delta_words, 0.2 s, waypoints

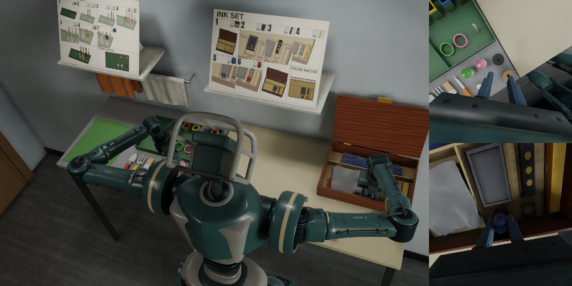R 396 1464 931, 0 100 0, 92 0 -40, 29. L -354 1331 1114, 25 97 4, 37 -5 -93, 31. Base. Camera 1512, -11 75 65, 99 15 0

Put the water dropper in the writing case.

R right 1 down 3 cw 1 close 5 L right 0 B500500500
